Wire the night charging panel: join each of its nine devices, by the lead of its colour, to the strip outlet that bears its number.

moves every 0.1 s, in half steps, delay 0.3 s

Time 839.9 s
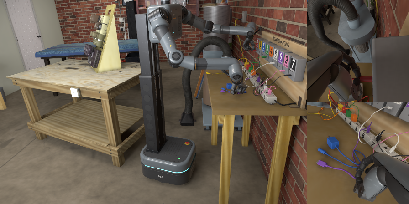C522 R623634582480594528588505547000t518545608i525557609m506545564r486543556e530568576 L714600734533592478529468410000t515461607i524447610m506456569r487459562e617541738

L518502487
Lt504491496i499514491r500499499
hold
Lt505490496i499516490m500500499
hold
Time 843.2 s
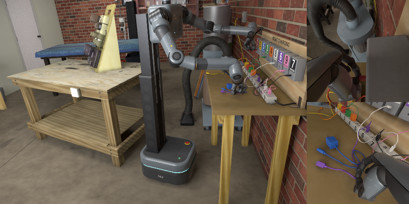C522 R623634581479594528588506547000t518545608i525557609m506545564r486543556e529568576 L715600734534591478528467410000t515460606i524447611m506455564r486457557e616542739

R495498498 L495498498t502510501i501491498m500501509r500503507
Lt502513502i502487498m500499508r500501506
R497498499 L496498500t501514503i501486500m500500506r500501506
Lt501508501i501492501m500500503
Lt500502500
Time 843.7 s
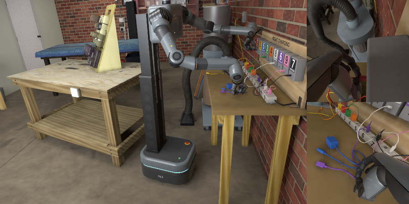C522 R623634581479594528588505547000t518545608i525557609m506545564r486543556e530568576 L715600734533592478529468410000t516462606i525446609m506456568r487459561e616542738

R499500498 L501500497i500501500m500500501
R499500498 Li500501500
hold
L496498502
L495494503
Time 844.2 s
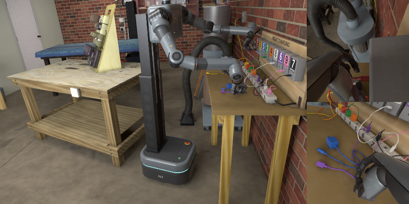C522 R623634581479594528588505547000t518545608i525557609m506545564r486543556e529568576 L714600734534592478529468410012t517474608i526434609m506456575r487460567e616542739

L487486506e491496527
L478480509
L472474511
L472472511
L478478509
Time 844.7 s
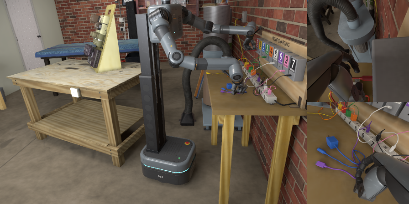C522 R623634581479594528588505547000t518545608i525557609m506545564r486543556e529568576 L713598734534591478528467410012t517474608i526434609m506456575r487460567e615542742

R500500500 L485486505
L492492502
hold
hold
hold
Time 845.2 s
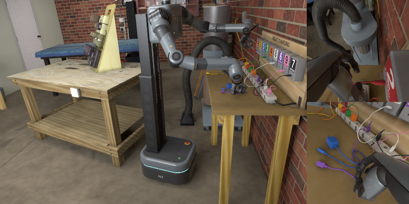C522 R623634581479594528588505547000t518545608i525557609m506545564r486543556e529568576 L706592737534591478528468410012t517474608i526434609m506456575r487460567e610541751

L492498502501502502500t500499499i500502499
L482498504501504502500t501495498i500505498m500500498r500500498
L468496507500510504500t500499499i500502499m500500499r500500499
L455496508498516510500t500500501i500499501m500500501r500500501
L445498511498522514500t499502501m500500501r500500501
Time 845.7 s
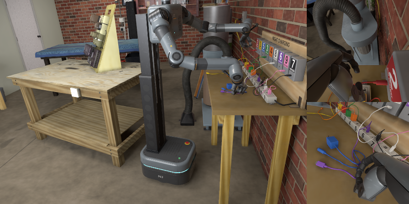C522 R623634581479594528588505547000t518545608i525557609m506545564r486543556e529568576 L705591737533592478527468409009t518472607i526436608m506456575r487460566e609541752

L441500511498528519500m500500501
L444504507496536524500e473480540
L451508504495544527500
L460512499494550529500
L468514493492552530500
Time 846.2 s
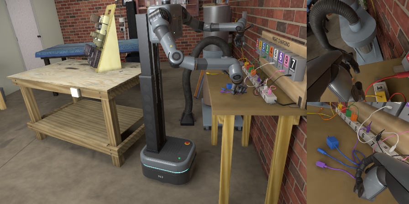C522 R623634581479594528588505547000t518545608i525557609m506545564r486543556e529568576 L691591739517594472513469406010t517473608i526435609m506456575r487460567e602541761

L471516490491554531500
L471516490490556529500
L470518492487556528500
L468518493486556527500
L469518491484556528500
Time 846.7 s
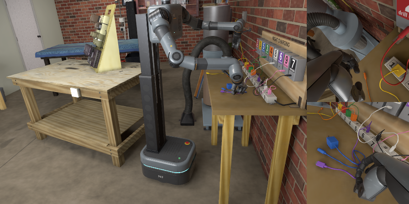C522 R623634581479594528588505547000t518545608i525557609m506545564r486543556e530568576 L680595738476591467477462411010t517473608i526435609m506456575r487460567e600537766

L469518491484556526500
L468518489483556524500
L468518489480556523500
L467520487480556523500
L465520488479556521500
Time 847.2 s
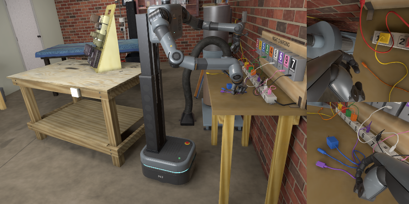C522 R623634581479594528588505547000t518545608i525557609m506545564r486543556e529568576 L670600736439577479447441439010t517473608i526435609m506456575r487460567e601536765

L465518488476556520500
L463518489475556521500
L463518489474554519500
L464518486473554518500
L463518487472554516500
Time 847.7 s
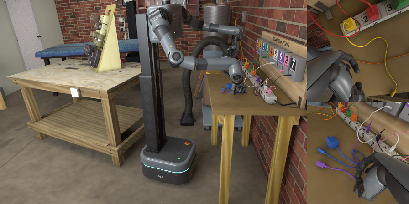C522 R623634581479594528588505547000t518545608i525557609m506545564r486543556e529568576 L660604734420560503440422484010t517473608i526435609m506456575r487460567e601538764

L461516488470554517500
L461516488469554515500
L463516487467554514500
L462516490466552512500
L462514490466552512500e492502506
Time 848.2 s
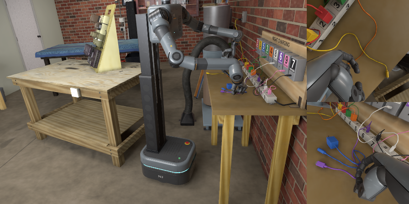C522 R623634581479594528588505547000t518545608i525557609m506545564r486543556e529568576 L650609731420552530458416533010t517473608i526435609m506456575r487460567e600541763

L462514490465550510500
L460514491463550511500
L458514491462550509500
L461514492460550508500
L461514492459548507500
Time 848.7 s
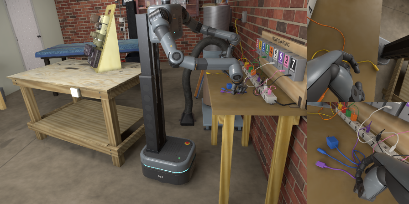C522 R623634581479594528588505547000t518545608i525557609m506545564r486543556e529568576 L639614729436559550497433574010t517473608i526435609m506456575r487460567e597543765

L461514492459546507500
L462516494460544504500
L462520494460542504500
L464526495464536504500
L469532495470530503500
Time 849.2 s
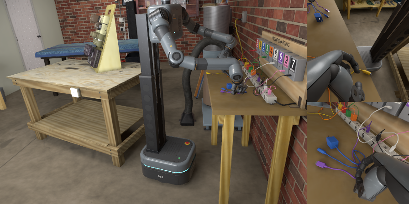C522 R623634581479594528588505547000t518545608i525557609m506545564r486543556e529568576 L630618727454573550534462586010t517473608i526435609m506456575r487460567e593544767

L475534494479522502500
L480532496487514500500
R500500500 L488524497491508500500
L493516499
hold
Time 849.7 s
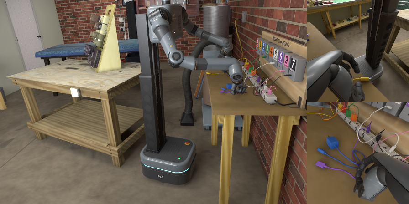C522 R623634581479594528588505547000t518545608i525557609m506545564r486543556e529568576 L622626725466585539558487580010t517473608i526435609m506456575r487460567e589547768

L498502501500500500500
hold
hold
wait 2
L497506499500498500500
L492514497500496500500
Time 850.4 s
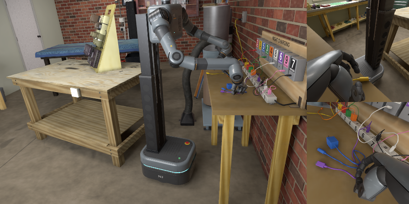C522 R623634581479594528588505547000t518545608i525557609m506545564r486543556e529568576 L620629725467586537560489579010t517473608i526435609m506456575r487460567e588549768

L484526499500492500500
L480534501500488500500
L482536500500488500500
L488532499500492500500
L493526499
L497520499
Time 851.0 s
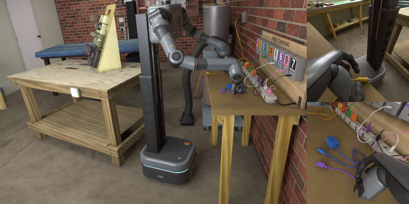C522 R623634581479594528588505547000t518545608i525557609m506545564r486543556e529568576 L617634724464586535555489583010t517473608i526435609m506456575r487460567e586550768

L499512498
L500508500
hold
hold
Lr500499501
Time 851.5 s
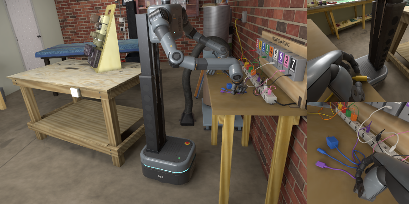C522 R623634581479594528588505547000t518545608i525557609m506545564r486543556e529568576 L616640724463586534552489584010t517473608i526435609m506456575r487460566e585553766

hold
hold
L500504500
L500500500503500501500r500499502
L500496500
R499500498 L501492502500500500500
